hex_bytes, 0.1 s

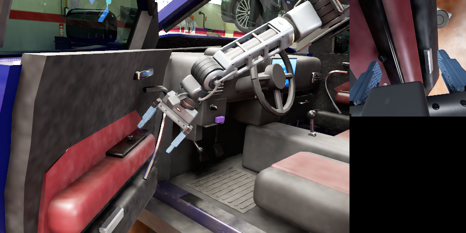R -33 269 842, -56 82 14, 79 57 -20, 94. Camera 1049, 2 24 97, 100 -6 0

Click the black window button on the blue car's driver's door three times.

7EE805867800800800000
